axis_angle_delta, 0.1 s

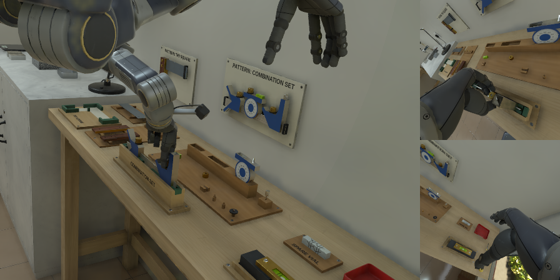R 411 -321 442, 0 0 -100, 100 0 0, 96, tips 15 -12 123, 21 106 124, 4 106 125, -13 107 122, -28 104 102. L 411 61 99, 0 0 -100, -63 -78 0, 16, tips 15 -31 124, 23 -63 125, 6 -63 125, -10 -41 58, -22 -41 52. Base. Camera -96 -798 534, 56 75 -34, 82 -56 12

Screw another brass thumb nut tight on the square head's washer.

right position: 0.0 0.0 0.0; rotation: -0.86 0.51 0.05 0.1
left position: 0.0 0.0 0.0; rotation: -0.37 0.73 -0.58 0.1; gripper: 0.8; thumb: 0.0 -0.4 0.0; index: 0.0 0.5 0.0; middle: 0.0 0.5 0.0; ring: 0.0 0.1 0.9; little: 0.1 0.2 0.8
